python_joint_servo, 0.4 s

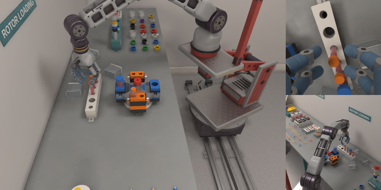R joints -3 52 60 1 69 43, 1013 44 155, -1 1 -100, 77 -64 -1, 33, tips 18 -24 147, 18 25 147, -18 25 146, -18 -25 147. Torso joints 376. Base. Camera 1157 858 785, -34 -65 -68, -89 46 0
arm.servo_j([-0.058, 0.903, 1.043, 0.010, 1.204, 0.747])
arm.gripper.move(0.033)
arm.move_thumb(0.018, -0.024, 0.147)
arm.move_index(0.018, 0.025, 0.147)
arm.move_middle(-0.018, 0.025, 0.146)
arm.move_ring(-0.018, -0.025, 0.147)
torso.move(0.376)
base.move(0.000, 0.000, 0.000)

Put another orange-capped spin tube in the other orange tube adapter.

arm.servo_j([-0.061, 0.932, 1.067, 0.002, 1.153, 0.753])
arm.gripper.move(0.023)
arm.move_thumb(0.018, -0.020, 0.147)
arm.move_index(0.018, 0.020, 0.147)
arm.move_middle(-0.018, 0.020, 0.146)
arm.move_ring(-0.018, -0.020, 0.147)
